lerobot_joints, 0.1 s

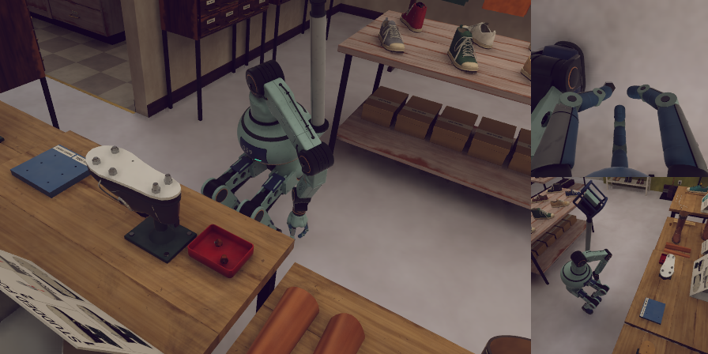R joints -69 107 99 -155 33 152, -43 218 123, 1 0 -100, 25 97 0, 27, tips 0 -21 147, 18 11 147, -18 11 146. Torso joints 8. Base. Camera 1195 927 1561, -64 -47 -61, -63 77 6
{"j1.pos": -68.6, "j2.pos": 106.7, "j3.pos": 98.8, "j4.pos": -155.2, "j5.pos": 33.4, "j6.pos": 151.6, "grip.pos": 19, "thumb_x.pos": 0.0, "thumb_y.pos": -21.2, "thumb_z.pos": 146.8, "index_x.pos": 18.5, "index_y.pos": 10.6, "index_z.pos": 146.5, "middle_x.pos": -18.3, "middle_y.pos": 11.1, "middle_z.pos": 146.2, "t1.pos": 8.2, "forward.pos": 0.0, "left.pos": 0.0, "turn_left.pos": 0.0}

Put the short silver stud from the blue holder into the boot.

{"j1.pos": -69.0, "j2.pos": 106.1, "j3.pos": 99.8, "j4.pos": -155.5, "j5.pos": 33.9, "j6.pos": 152.3, "grip.pos": 20, "thumb_x.pos": 0.0, "thumb_y.pos": -23.5, "thumb_z.pos": 147.7, "index_x.pos": 18.5, "index_y.pos": 11.2, "index_z.pos": 146.5, "middle_x.pos": -18.4, "middle_y.pos": 11.2, "middle_z.pos": 146.2, "t1.pos": 8.2, "forward.pos": 0.0, "left.pos": 0.0, "turn_left.pos": 0.0}
